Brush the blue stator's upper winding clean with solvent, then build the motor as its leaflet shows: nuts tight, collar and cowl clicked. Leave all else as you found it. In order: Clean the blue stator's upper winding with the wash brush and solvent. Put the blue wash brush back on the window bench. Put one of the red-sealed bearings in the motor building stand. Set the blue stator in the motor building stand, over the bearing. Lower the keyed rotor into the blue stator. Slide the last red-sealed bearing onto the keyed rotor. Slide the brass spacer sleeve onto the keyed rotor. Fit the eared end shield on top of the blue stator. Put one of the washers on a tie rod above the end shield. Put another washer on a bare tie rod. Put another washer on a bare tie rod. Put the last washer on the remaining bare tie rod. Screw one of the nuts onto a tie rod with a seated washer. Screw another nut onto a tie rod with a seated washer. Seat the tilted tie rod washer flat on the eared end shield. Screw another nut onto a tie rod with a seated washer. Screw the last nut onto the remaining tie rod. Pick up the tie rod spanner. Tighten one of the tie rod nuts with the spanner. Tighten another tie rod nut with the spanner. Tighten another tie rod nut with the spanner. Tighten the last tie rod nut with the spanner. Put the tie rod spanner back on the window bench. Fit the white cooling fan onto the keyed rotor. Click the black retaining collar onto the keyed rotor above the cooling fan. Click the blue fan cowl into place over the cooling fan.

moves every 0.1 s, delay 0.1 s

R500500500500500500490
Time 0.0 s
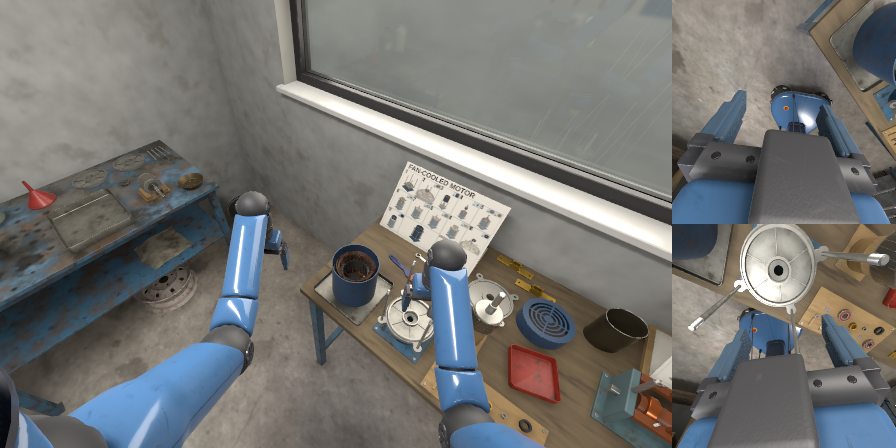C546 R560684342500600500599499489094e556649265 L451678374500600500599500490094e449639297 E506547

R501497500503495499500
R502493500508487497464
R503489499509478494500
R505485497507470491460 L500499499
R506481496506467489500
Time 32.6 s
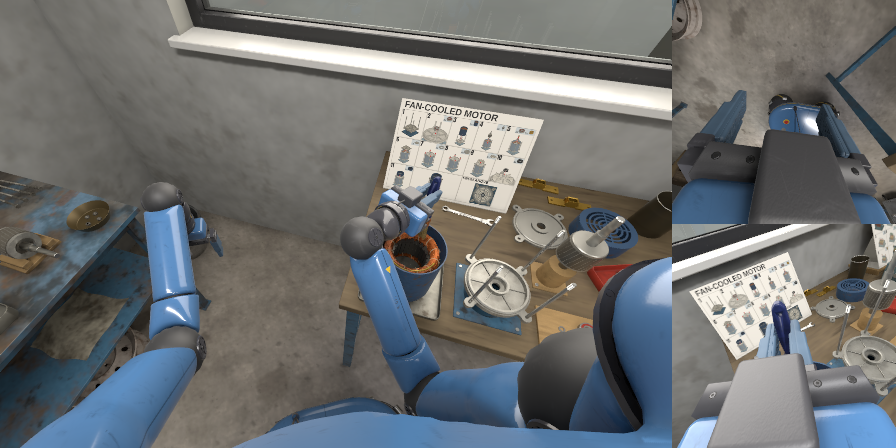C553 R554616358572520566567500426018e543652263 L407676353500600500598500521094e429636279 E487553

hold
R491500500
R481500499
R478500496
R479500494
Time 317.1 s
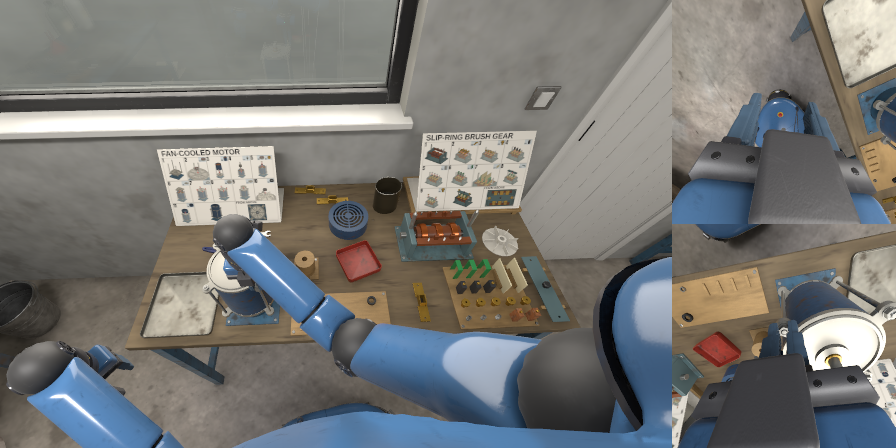C553 R450675331499600500400500495012e511638283 L375684278486599510559500581058e445653228 E487553

hold
R501500500500525500500
R501500500499549500500
R501500500499557500500
R502500500499558500500
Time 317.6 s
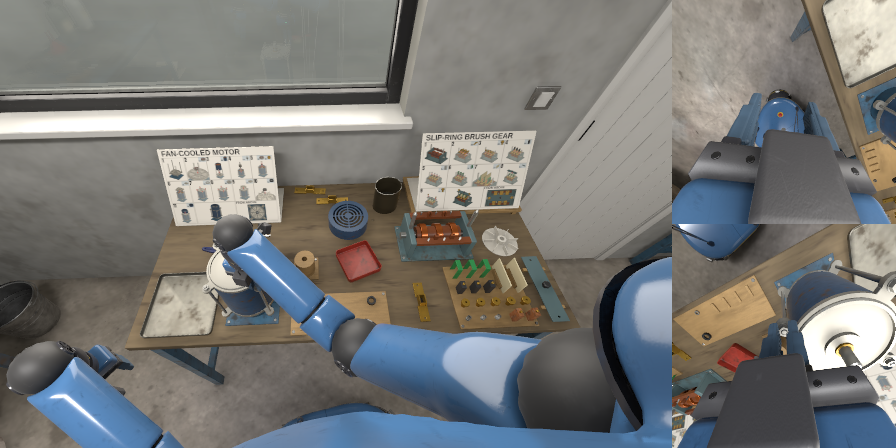C553 R449675331499600500405499531012e510638283 L375684278486599510559500581058e445653228 E487553

R502500500499558500500
R502500500499557500500
R501500500499557499500
R501500500499558499500
R501500500499558500500
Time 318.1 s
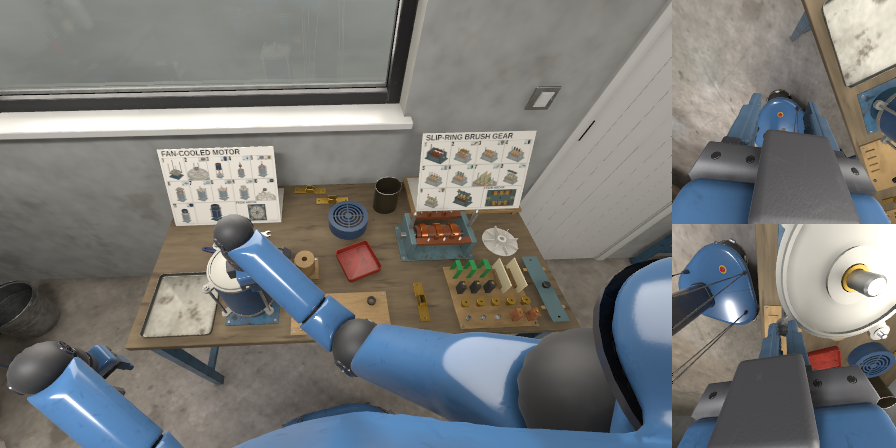C553 R449675331499600500483500599012e510638283 L375684278486599510559500581058e445653228 E487553

R501500500499557500500
R502500500499557500500
R502500500499557500500
R501500500499557500500
R501500500499558500500
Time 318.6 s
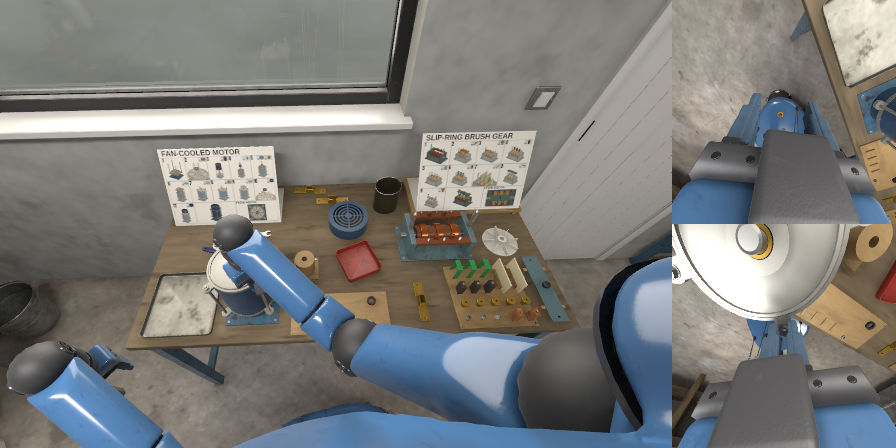C553 R449675331499600501580500560012e511638283 L375684278486599510559500581058e445653228 E487553

R501500500499558500500
R501500500499557500500
R502500500499557500500
R502500500500557500500
R502500500500557500500
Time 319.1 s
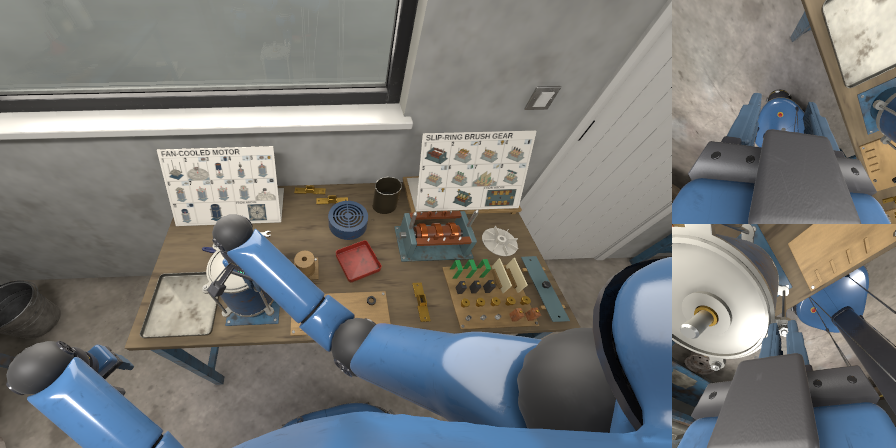C553 R449675331500600500590500457012e510638283 L375684278486599510559500581058e445653228 E487553

R501500500499557500500
R501500500499557500500
R501500500499557500500
R502500500499557500500
R502500500500554500510
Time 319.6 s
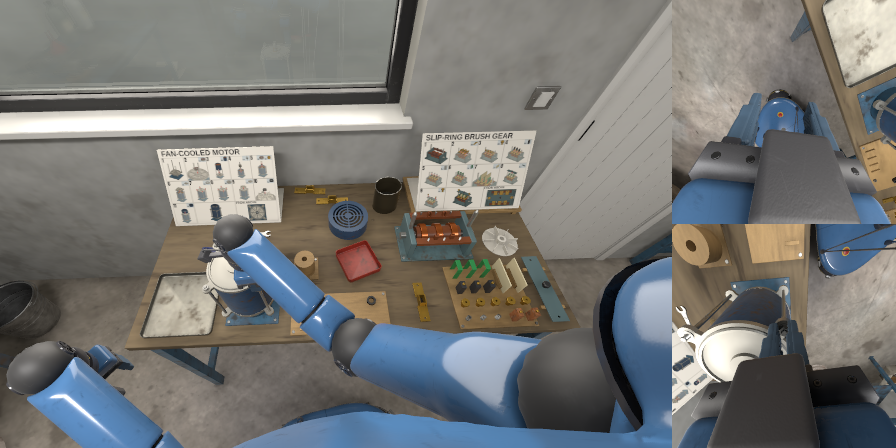C553 R449675331499600500504500400012e510638283 L375684278486599510559500581058e444653228 E487553

R502500500500533499509
R501500500499511499500
hold
R501499500500500500500
hold
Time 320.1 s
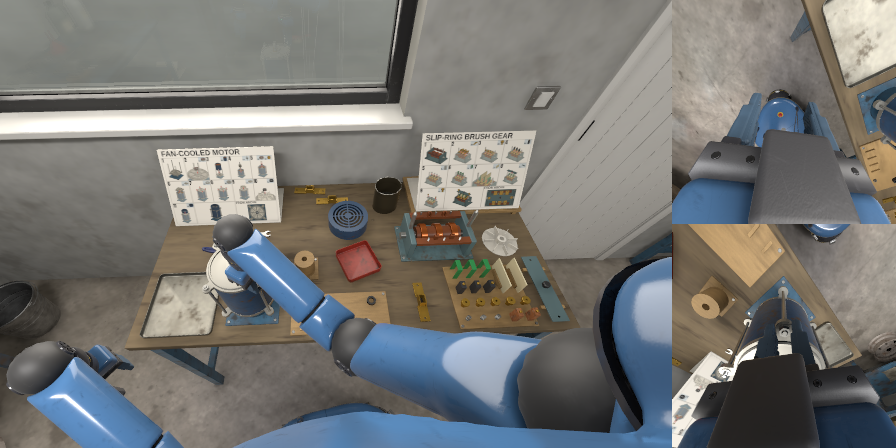C553 R449675331500600500453500411021e510638283 L375684278486599510559500581058e444653228 E487553

hold
hold
hold
R500500500500477500500
R500500500501453500500
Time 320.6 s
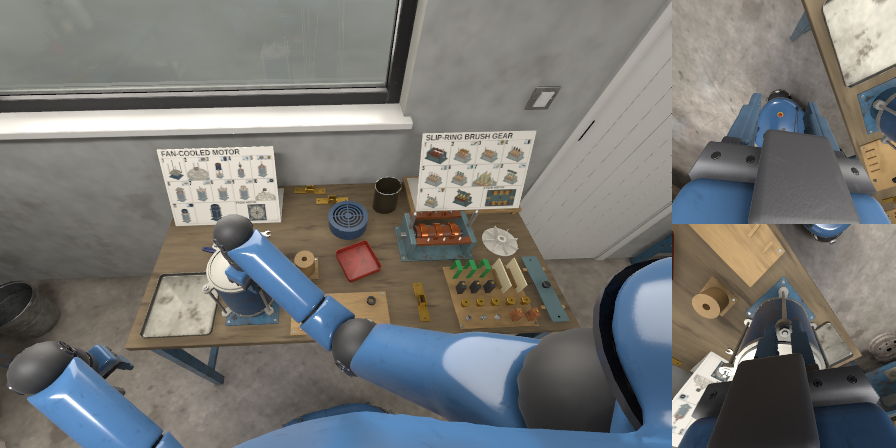C553 R450675331500600500453500411021e510638283 L375684278486599510559500581058e444653228 E487553

R500499500501446500500
R500499500500445500500
R500500500500445500500
R500500500500445500500
R500500499500445500500
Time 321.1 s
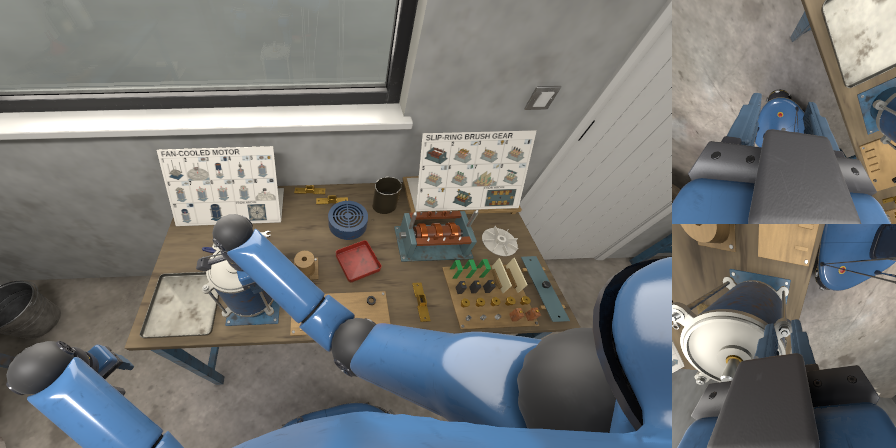C553 R449675331500600500547500412021e510638283 L375684278486599510559500581058e444653228 E487553

R500499500501445500500
R501499500501445500500
R500500500500446500500
R500500500500446500500
R500499500500445500500
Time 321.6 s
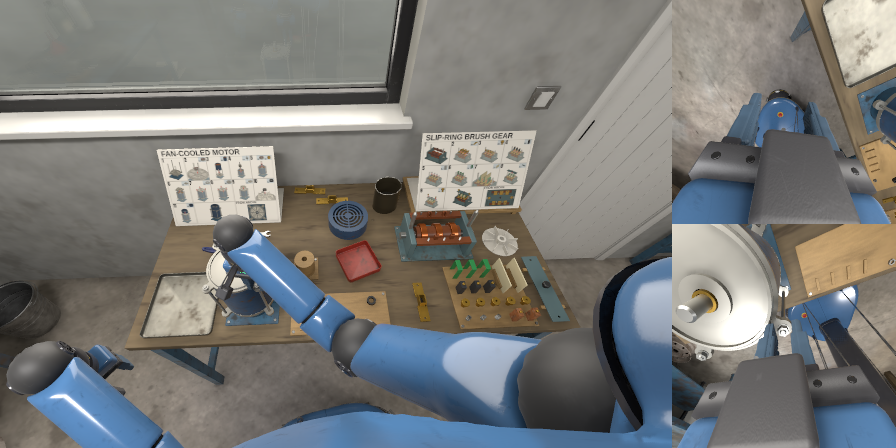C553 R449675331500600500600500497021e510638283 L375684278486599510559500581058e444653228 E487553

R500500500501445500500
R500500500501445500500
R501499499500445500500
R500499499500445500500
R500500500501445500500
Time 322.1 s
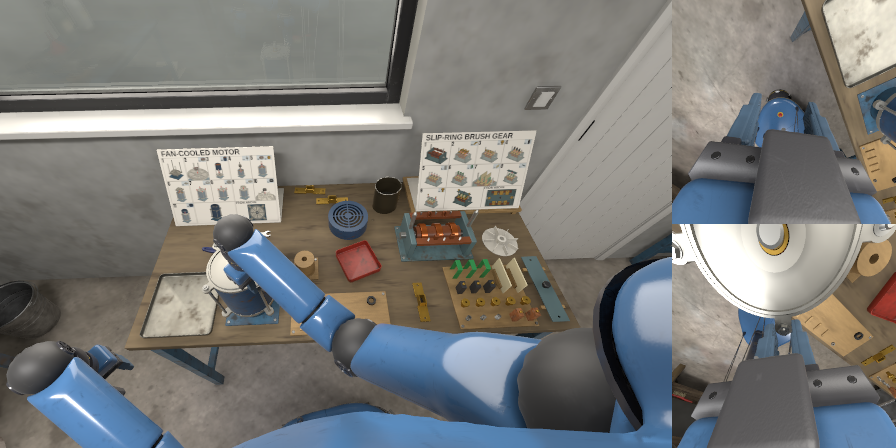C553 R450675330499600500553500585021e510638283 L375684278486599510559500581058e444653228 E487553

R500500500501446500500
R500500500501446500500
R500499500501449500479
R500499500500468500500
R500500500500489500500
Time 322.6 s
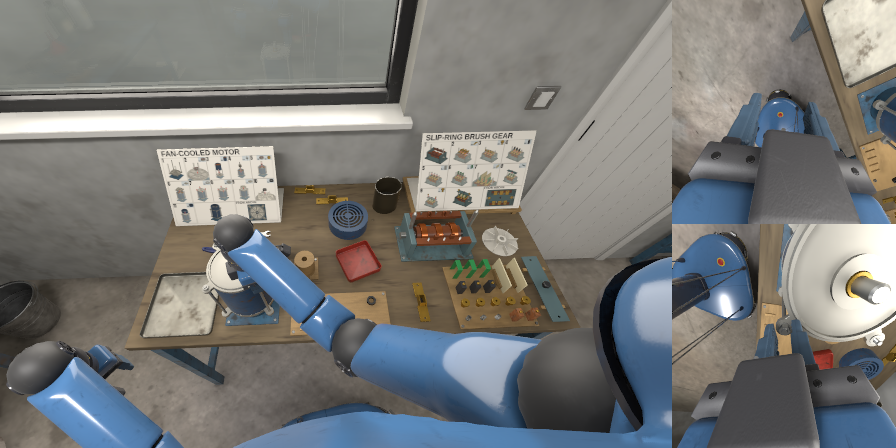C553 R449675331499600500455499589021e510638283 L375684278486599510559500581058e444653228 E487553

hold
hold
hold
hold
hold
R501499499500522500500
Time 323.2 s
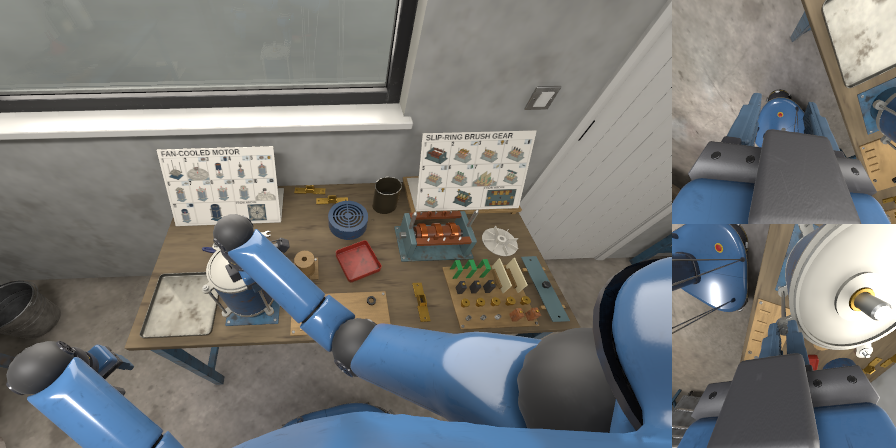C553 R449675331499600500446499584012e510638283 L375684278486599510559500581058e444653228 E487553

R501499499499544500500
R501499499499551500500
R500499500499552500500
R500499500499552500500
R500499500499552500500
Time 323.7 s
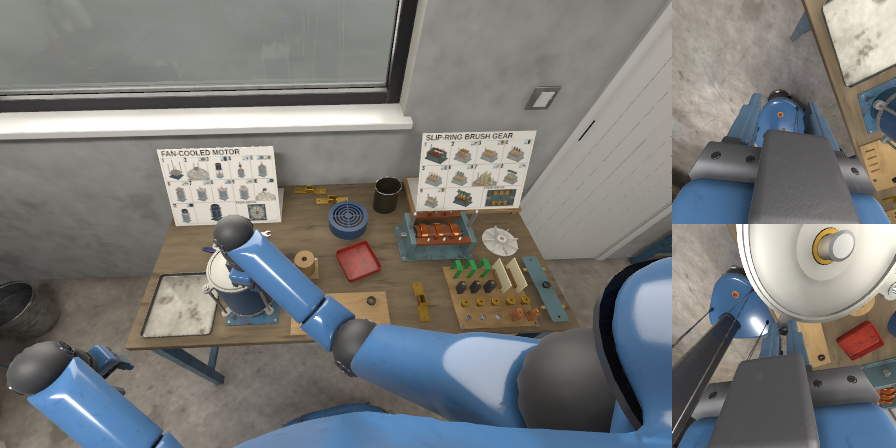C553 R449675331499600500526500597012e510638283 L375684278486599510559500581058e444653228 E487553

R500499500499552500500
R501499500499552500500
R501499500499551500500
R501499501499551500500
R501499501500552500500
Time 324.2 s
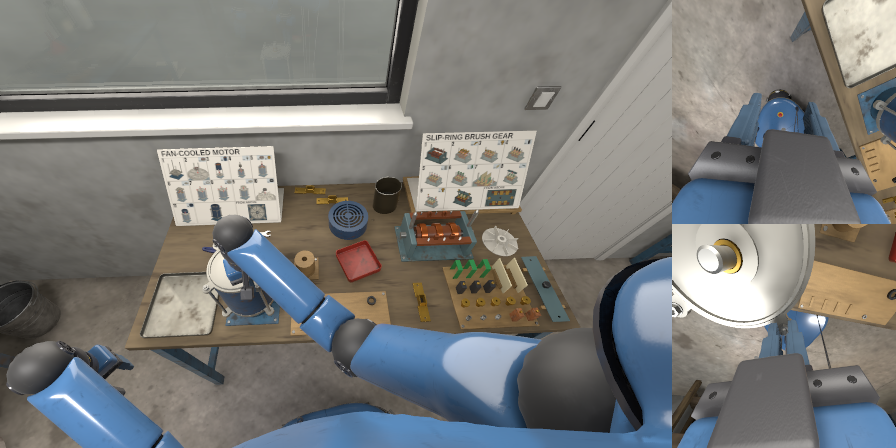C553 R450675330500600500595500532012e511638283 L375684278486599510559500581058e445653228 E487553

R501499501500552500500
R501499501500552500500
R502499501500552500500
R502499501500552500500
R502499501500552500500
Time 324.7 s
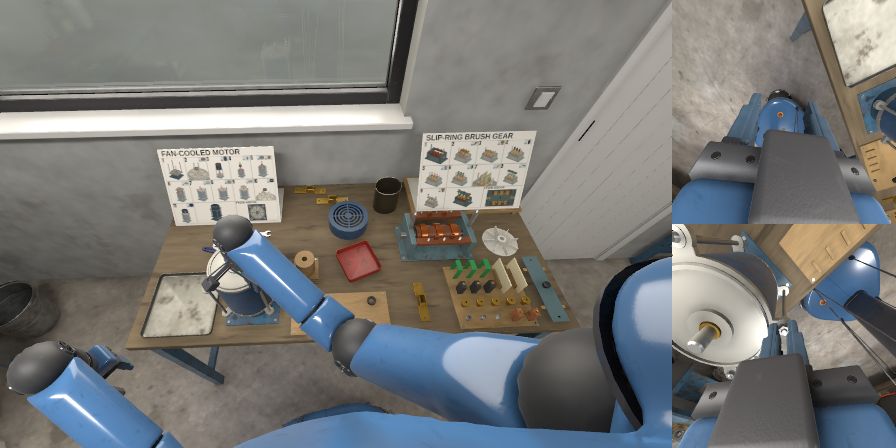C553 R449675330500600500579500438012e510638283 L375684278486599510559500581058e445653228 E487553

R502499500499552500500
R502499500499551500500
R502499500500543500500
R502499500500535499500
R503499500500525499500
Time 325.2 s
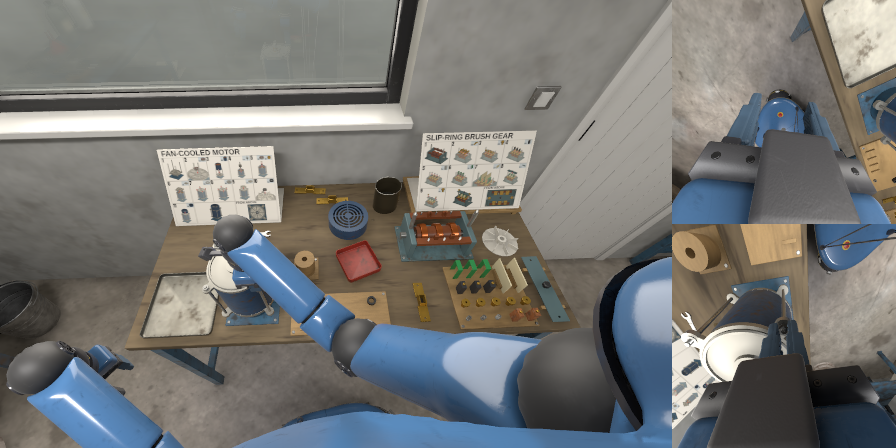C553 R449675330499600500501500400012e511638282 L375684278486599510559500581058e445653228 E487553

R503499500500517500500
R502499500500509500500
hold
hold
hold
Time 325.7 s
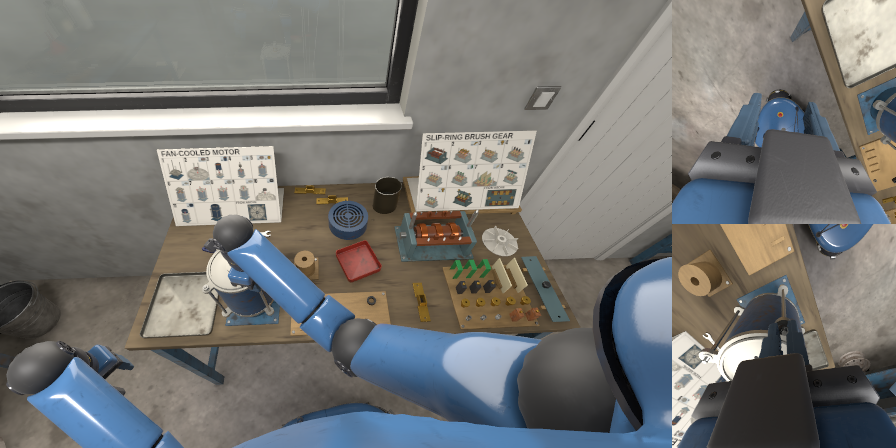C553 R449675331499600500480500402012e510638282 L375684278486599510559500581058e445653228 E487553

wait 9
R502499500500500499515
hold
hold
R502499500500500500500
hold
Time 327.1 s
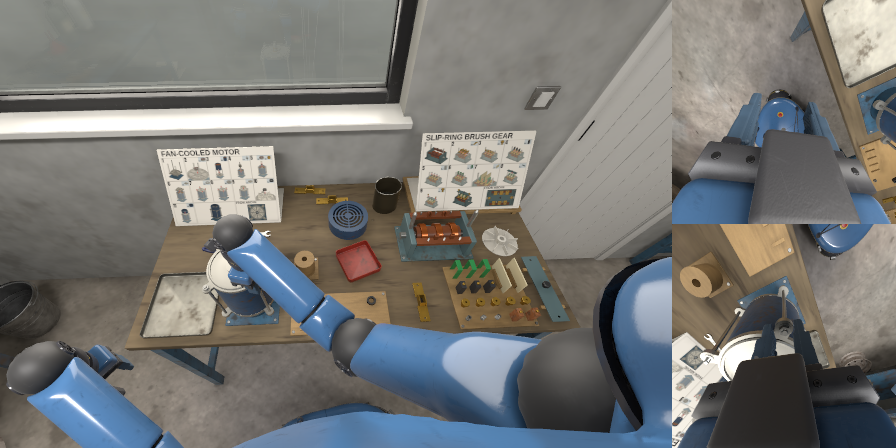C553 R449675331500600500479500402027e510638283 L375684278486599510559500581058e444653228 E487553

R500500499
R500495499501500501500
R500486500503499504500
R507486499505492506500
R521493497508482506500
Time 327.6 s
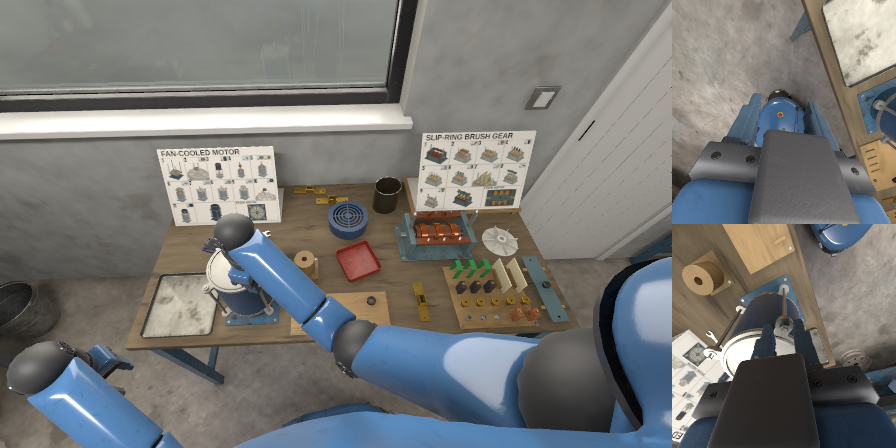C553 R450672331497600503480502402027e511638282 L375684278486599510559500581058e445653228 E487553

R533504495508473504500
R542515493505466499500
R546523492502462494500
R546528493500461492500
R544532495498462492500
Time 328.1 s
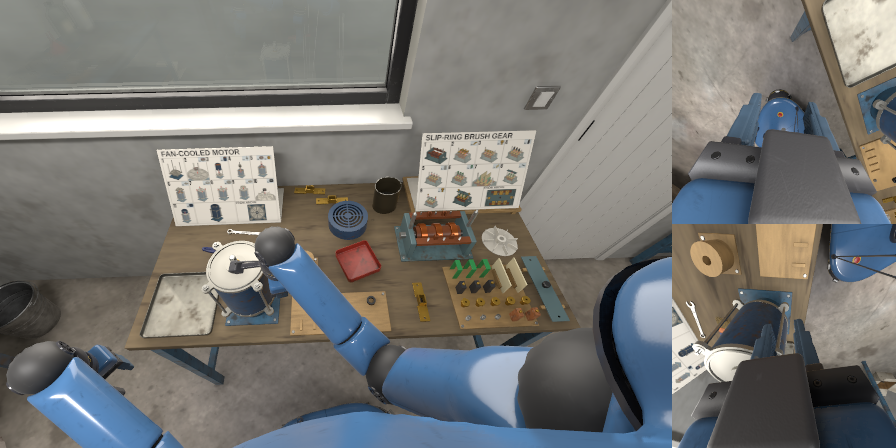C552 R467676328491599508532511406027e527648272 L375683278486599510559500581058e444653229 E487553

R543534496497462492500
R543535497497461494500
R544536498497461496500
R544535498498461497500
R544533498499461499500
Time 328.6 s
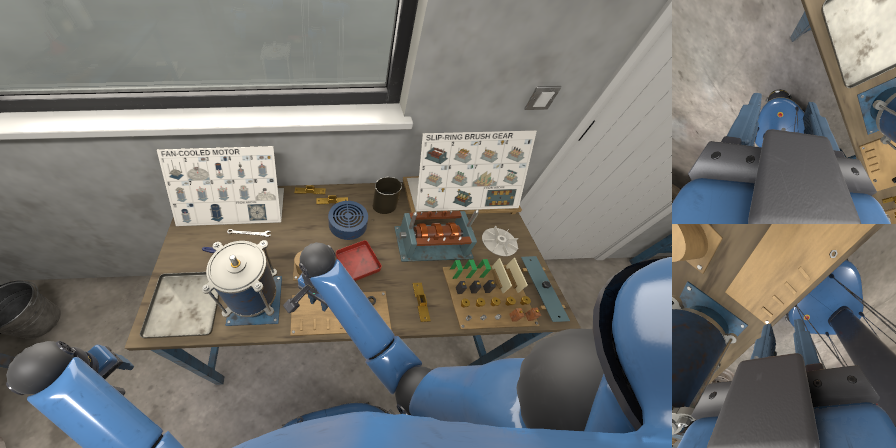C553 R492695325500600499588500452027e540652264 L375684278486599510559500581058e444653228 E487553

R545532497499460500500
R546532497501460500500
R541533497502465500500
R532533497502474500500
R520530498501483500500
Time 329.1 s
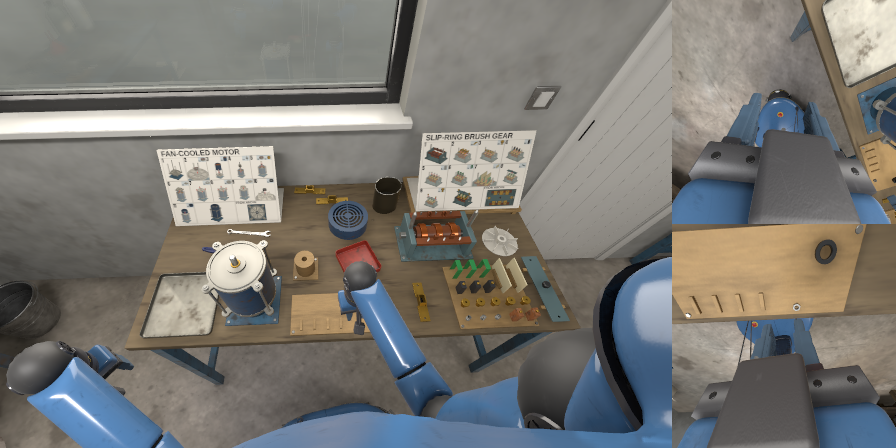C553 R516714324501600499597500523027e549653252 L375684278486599510559500581058e444653228 E487553

R509524499501492500500
R502515500
hold
R499501500
hold
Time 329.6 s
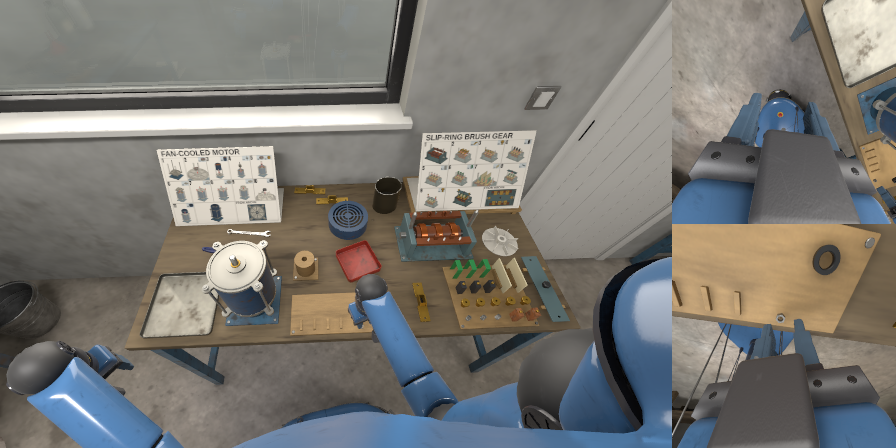C553 R522725323500600500593500538027e550653250 L375684278486599510559500581058e444653228 E487553

hold
R499504500500487500500
R498508500500475500500
R497510500500473501500
R498511500500477501500
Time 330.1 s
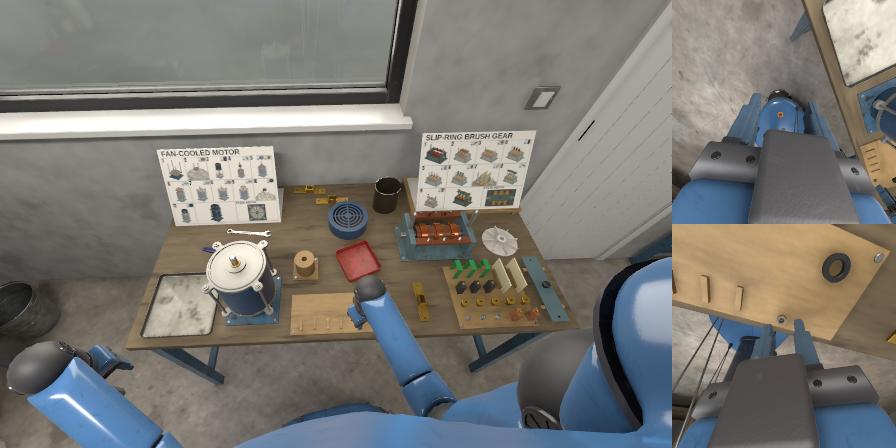C553 R521727323500600500584500555027e550653250 L375684278486599510559500581058e444653228 E487553

R499510500500484500500
R499509499500490500500
R500508500500495500500
R500507500
R500505500
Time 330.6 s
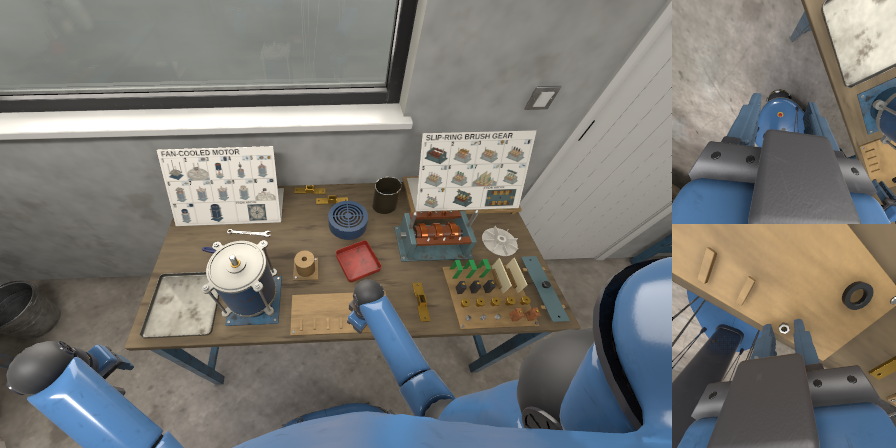C553 R520732323500600500565500576027e550653252 L375684278486599510559500581058e444653228 E487553

R500503500501500500473
hold
hold
hold
hold
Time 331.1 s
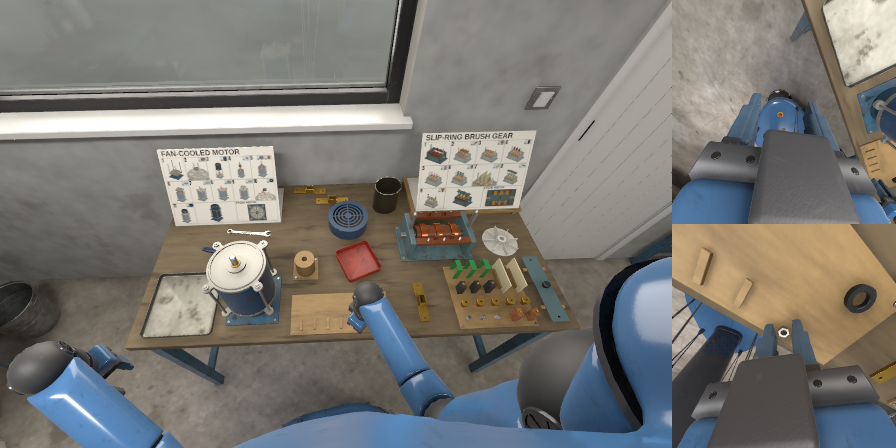C553 R520734323500600500565500576016e550653252 L375684278486599510559500581058e444653228 E487553

hold
hold
hold
R500489500499500500500
R498477501499497500500
R490467506498487499500
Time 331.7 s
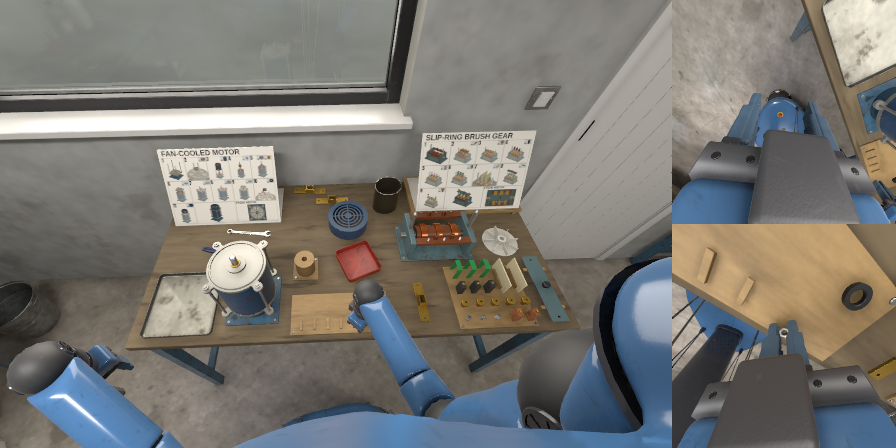C553 R520730323500600500565500576012e550653251 L375684278486599510559500581058e444653228 E487553

R481461513497476499500
R473461519498467500500
R468465522499462501500
R467467524500461501500
R467466524500461501500
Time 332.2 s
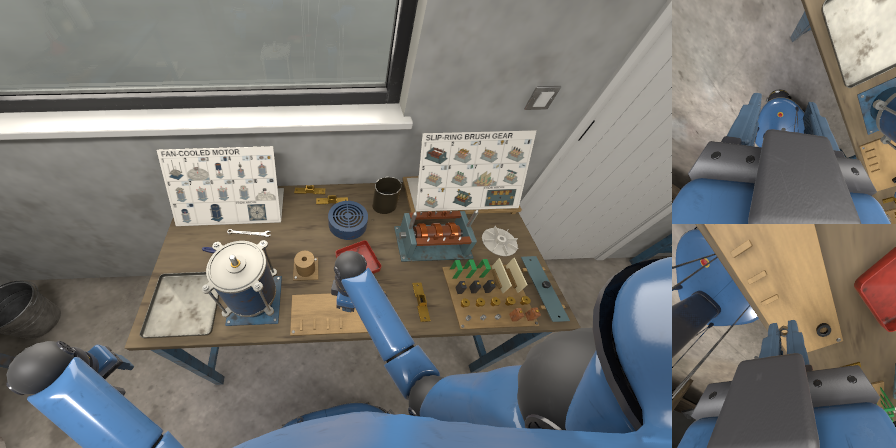C553 R507711332501600497515502599012e545652261 L375684278486599510559500581058e444653228 E487553

R465463525500461501500
R464461525500463501500
R463460526500464501500
R462460526500464501500
R460461525500464501500
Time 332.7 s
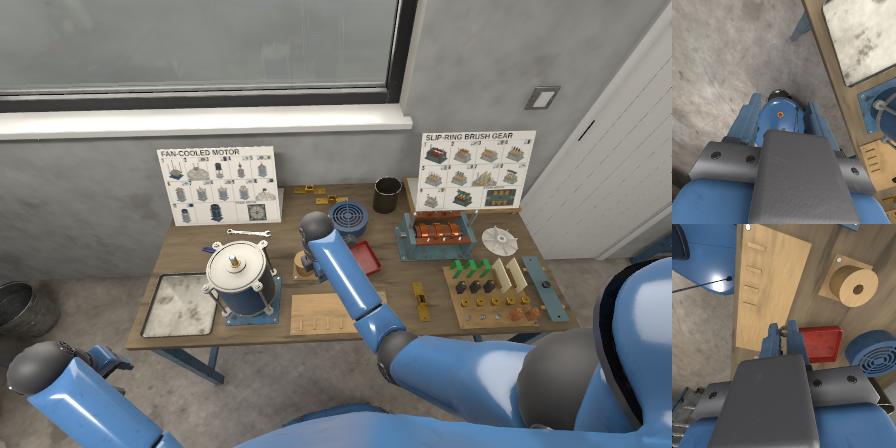C553 R488690346501600498446503584012e531647280 L375684278486598510559500581058e444653228 E487553

R459464523501463502500
R458469521502462502500
R458475519502461502500
R458480518502461502500
R458485516502462502500
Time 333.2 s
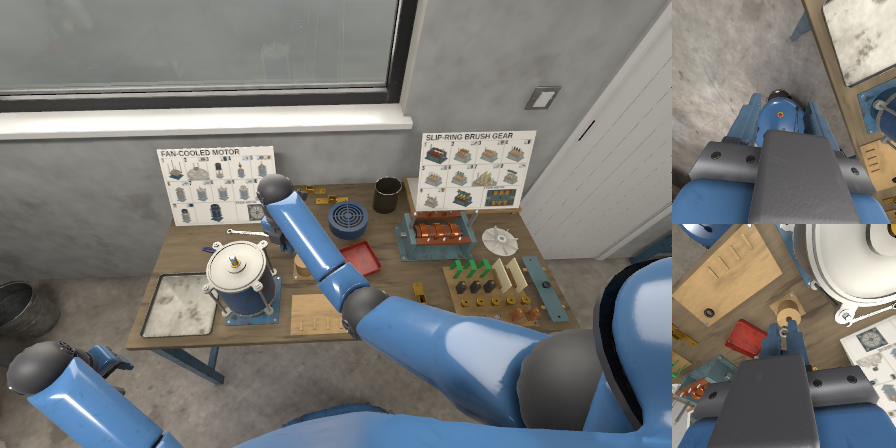C553 R465673358500600500404500527012e515633296 L375684278486599510559500581058e444653228 E487553

R462490514502465501500
R468496511501470500500
R481504506500481500500
R492509502499491500500
R499507500
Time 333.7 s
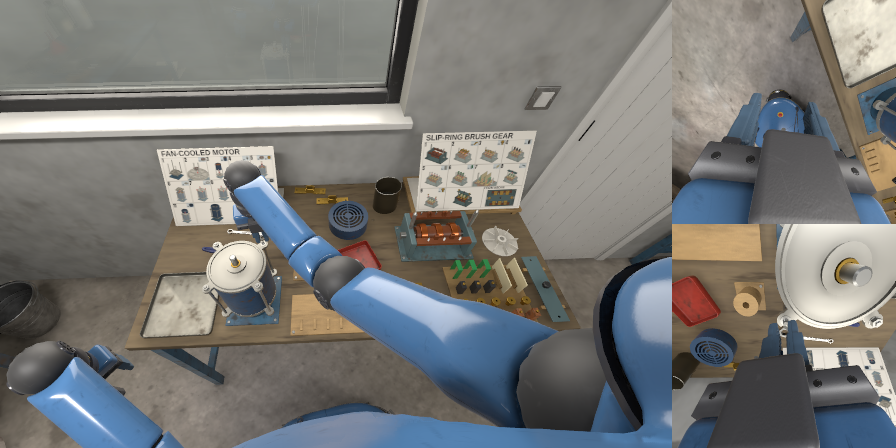C553 R449671364500600500403500475012e503619304 L375684278486599510559500581058e445653228 E487553

R501502500500500500500
hold
R501500500
hold
R500500499500500499500
R500501497
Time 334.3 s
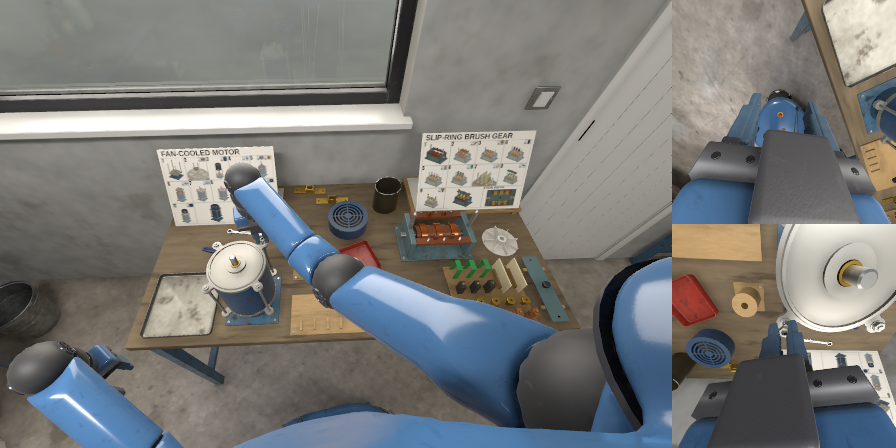C553 R448672364500600499403499474012e502618305 L375684278486599510559500581058e444653228 E487553

R500502498
R500503499501500500500
R500503500
R500504500
R500504500
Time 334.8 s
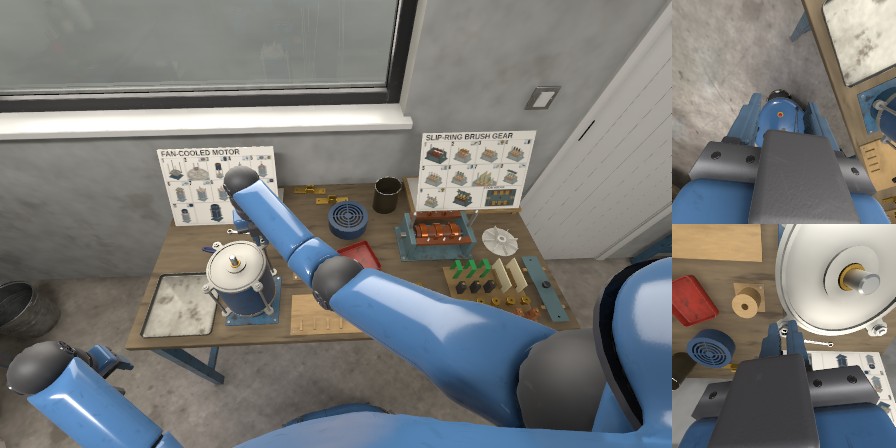C553 R448673364500600500403501474012e502618304 L375684278486599510559500581058e444653228 E487553

R501503500
R501502500
hold
hold
R501502500500524499500
R501502500500548499500
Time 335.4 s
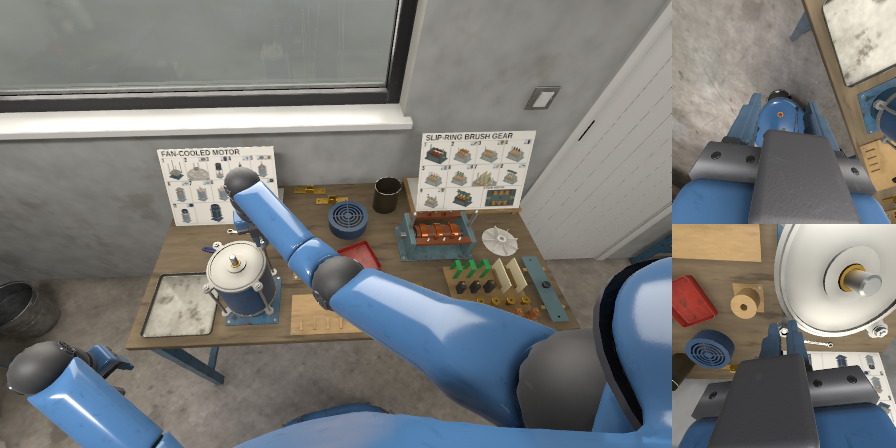C552 R448674364500600500402500479012e502618304 L375684278486599510559500581058e444653229 E487553

R501502500500556500500
R501502500500557500500
R501502500500557500500
R501502500499557500500
R501502500499558500500
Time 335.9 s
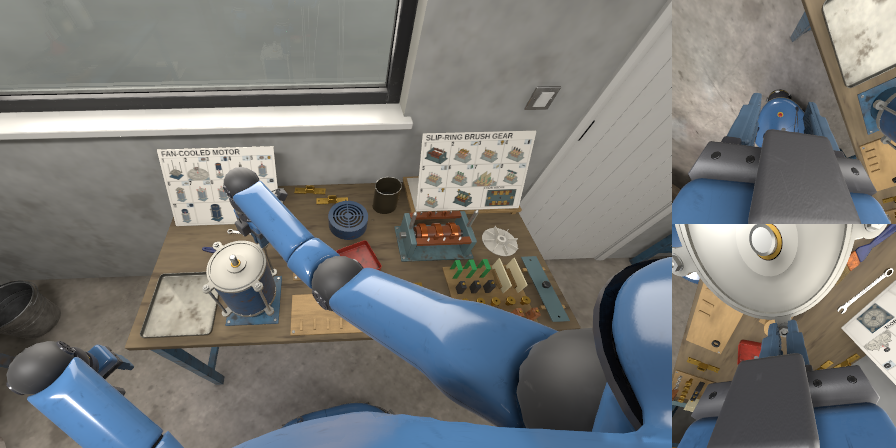C553 R448674364500600501433500574012e502618304 L375684278486599510559500581058e444653228 E487553

R502502500500557500500
R502502500500557500500
R502502500499558500500
R502502500499558500500
R502501499500557499500
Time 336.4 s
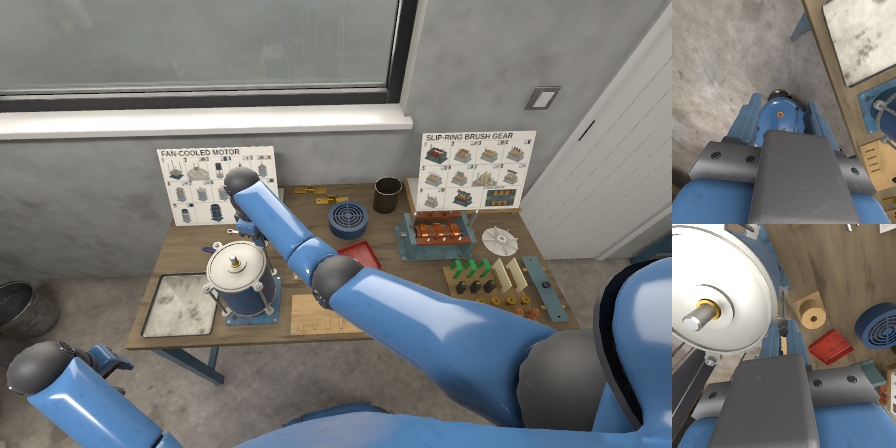C553 R448674364500600500535500594012e502618305 L375684278486599510559500581058e445653228 E487553

R502501499500557499500
R502501499499557500500
R502501499499557500500
R502501499500557500500
R501501499500558500500
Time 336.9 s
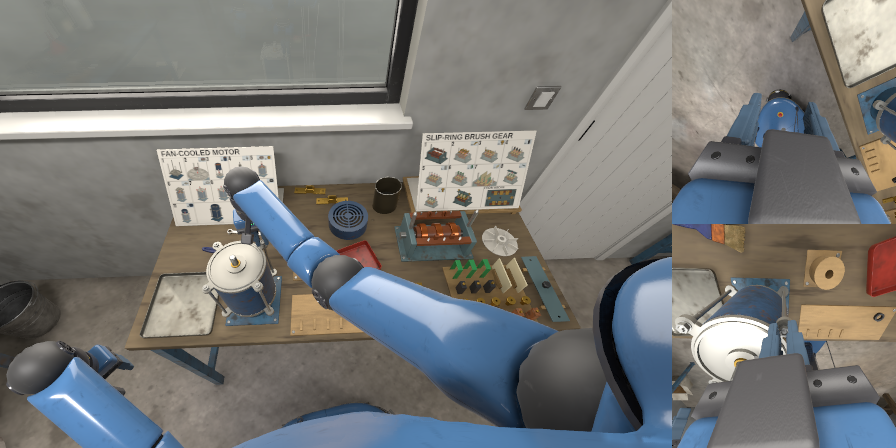C553 R448674364500600500599500514012e502618305 L375684278486599510559500581058e444653228 E487553

R501501499499558500500
R501501499499557500500
R501501499500556500500
R501501499500556500500
R501501499500557500500
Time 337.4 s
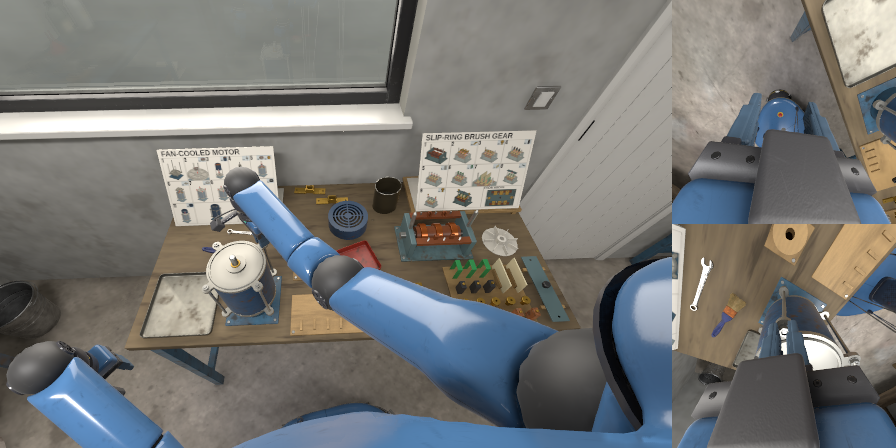C553 R448674364501600500559500419012e502618304 L375684278486599510559500581058e444653228 E487553

R501501499500557500500
R501501499500556500500
R501501499500556500500
R500501499500553500510
R500501500500533500509
